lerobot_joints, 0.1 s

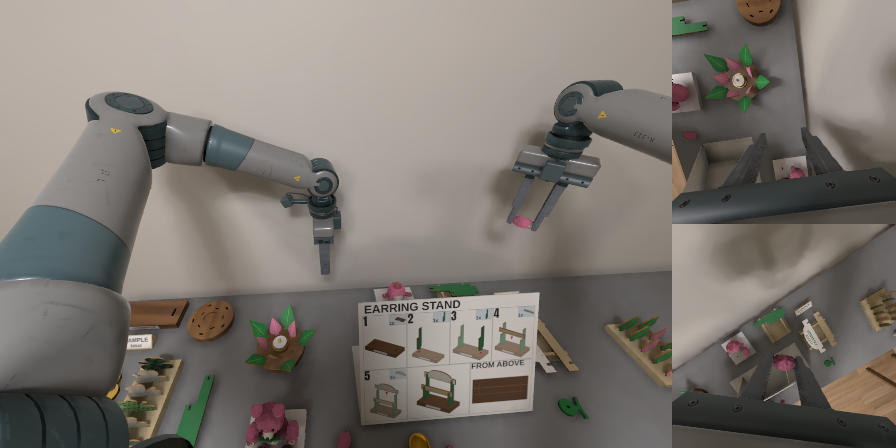R joints 103 20 -97 57 -78 95 -130, 768 -178 386, -1 0 -100, -24 -97 0, 38. L joints 110 42 -125 104 -81 66 -7, 604 271 229, 1 0 -100, 89 46 1, 63. Torso joints 827. Base. Camera 138 35 747, 74 32 -60, 39 -92 0
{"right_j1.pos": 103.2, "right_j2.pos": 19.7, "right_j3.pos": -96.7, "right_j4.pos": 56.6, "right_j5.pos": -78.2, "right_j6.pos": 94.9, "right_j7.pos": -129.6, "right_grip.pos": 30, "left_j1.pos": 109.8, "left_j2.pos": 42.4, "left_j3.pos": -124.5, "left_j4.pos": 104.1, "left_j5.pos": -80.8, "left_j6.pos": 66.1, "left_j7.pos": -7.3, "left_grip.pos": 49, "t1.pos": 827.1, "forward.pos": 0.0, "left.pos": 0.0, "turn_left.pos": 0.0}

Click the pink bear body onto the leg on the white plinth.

{"right_j1.pos": 103.2, "right_j2.pos": 19.7, "right_j3.pos": -96.7, "right_j4.pos": 56.5, "right_j5.pos": -78.3, "right_j6.pos": 94.9, "right_j7.pos": -129.6, "right_grip.pos": 22, "left_j1.pos": 112.9, "left_j2.pos": 52.6, "left_j3.pos": -123.8, "left_j4.pos": 109.9, "left_j5.pos": -82.1, "left_j6.pos": 71.2, "left_j7.pos": -10.9, "left_grip.pos": 49, "t1.pos": 826.3, "forward.pos": 0.1, "left.pos": 0.0, "turn_left.pos": 0.0}
